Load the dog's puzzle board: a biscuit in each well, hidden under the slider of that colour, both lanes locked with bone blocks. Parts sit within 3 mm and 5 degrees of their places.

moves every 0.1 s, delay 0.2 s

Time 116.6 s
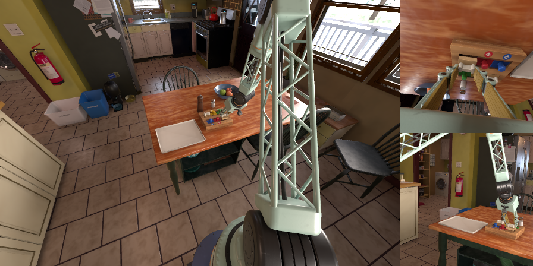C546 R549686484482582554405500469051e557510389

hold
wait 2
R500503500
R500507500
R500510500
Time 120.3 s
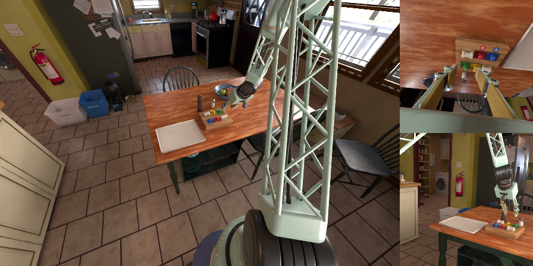C546 R551665475482582555405499469062e558492374

hold
hold
hold
hold
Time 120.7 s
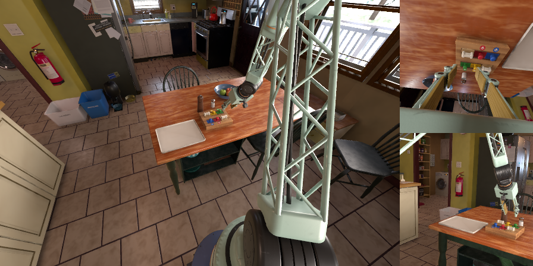C546 R551665475481582555405499469062e558492374

hold
hold
hold
hold
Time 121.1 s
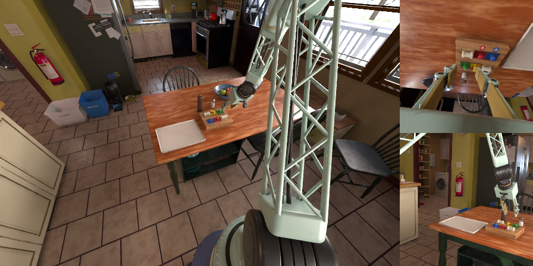C546 R551665475481582555405499469062e558492374

done
